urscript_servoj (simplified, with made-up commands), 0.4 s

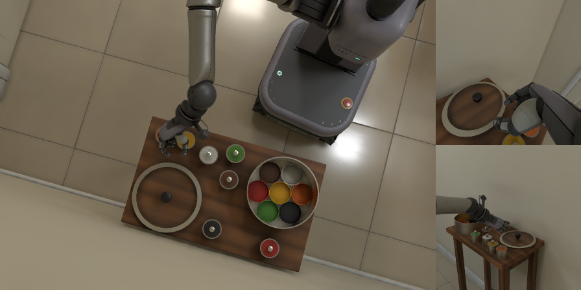R joints 158 58 15 108 71 44 -55, 567 -317 111, 51 38 -78, 49 -87 -10, 17, tips 13 19 104, 13 60 106, 5 37 62, -8 34 56. Torso joints 598. Base. Camera 631 -168 1388, -10 -4 -99, -42 91 0
servoj([2.7644, 1.0182, 0.2641, 1.8782, 1.2434, 0.7636, -0.9680])
rq_move(202)
set_thumb([0.013, 0.019, 0.104])
set_index([0.013, 0.060, 0.106])
set_middle([0.005, 0.037, 0.062])
set_ring([-0.008, 0.034, 0.056])
set_torso([0.598])
set_base([0.000, 0.000, 0.0000])

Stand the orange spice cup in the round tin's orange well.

servoj([2.9847, 1.3741, 0.1294, 1.9264, 1.0668, 0.8209, -1.2896])
rq_move(201)
set_index([0.013, 0.060, 0.105])
set_middle([0.005, 0.036, 0.062])
set_base([0.000, 0.000, 0.0001])
